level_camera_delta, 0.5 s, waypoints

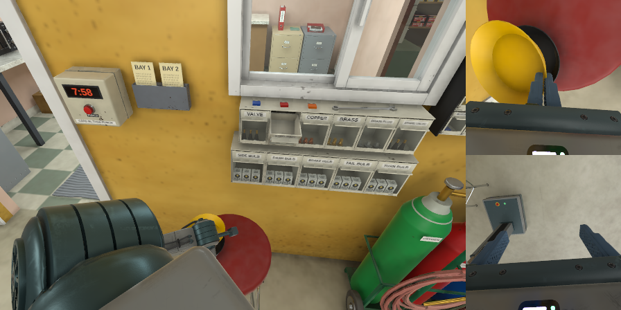R 565 152 -314, 0 100 0, 62 0 -78, 110. L -90 788 449, -6 93 37, 18 37 -91, 3. Camera 1573, 0 63 77, 100 0 0

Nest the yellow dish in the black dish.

R500500500500500500500 L496504497503499503498
